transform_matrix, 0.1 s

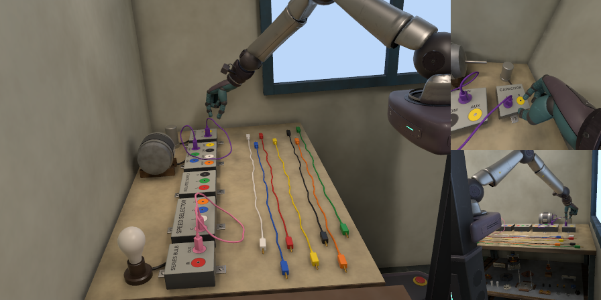R 627 -415 115, 20 16 -97, 77 -63 5, 11, tips 15 29 124, 15 65 126, 6 43 74, -10 40 66, -21 39 60. Base. Camera 600 985 580, 0 -92 -40, -100 3 -8
matrix: 0.602 0.774 0.197 0.627 0.758 -0.631 0.164 -0.415 0.252 0.051 -0.966 0.115; gripper: 0.011; thumb: 0.015 0.029 0.124; index: 0.015 0.065 0.126; middle: 0.006 0.043 0.074; ring: -0.010 0.040 0.066; little: -0.021 0.039 0.060
base: 0.000 0.000 0.000

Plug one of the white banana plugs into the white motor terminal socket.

matrix: 0.515 0.849 0.118 0.596 0.851 -0.522 0.046 -0.419 0.100 0.077 -0.992 0.129; thumb: 0.015 0.028 0.124; middle: 0.006 0.044 0.075
